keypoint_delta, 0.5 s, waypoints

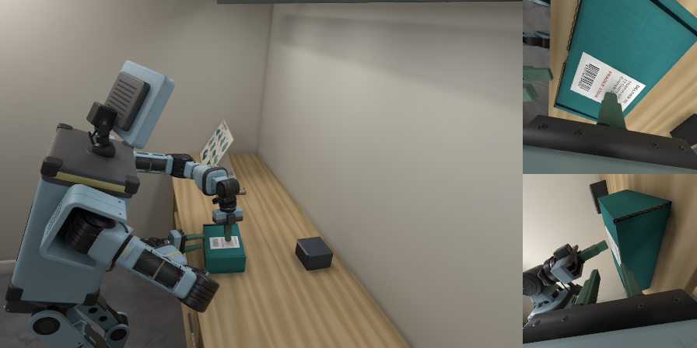R -155 802 1107, 81 13 58, -14 99 -3, 37. L -50 805 1148, 7 99 -15, 90 0 44, 0. Base. Camera 1754, 4 41 91, 99 -10 0

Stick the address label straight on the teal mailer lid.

R486477491502476500497522499 L484513498503500501495500497 B500500500
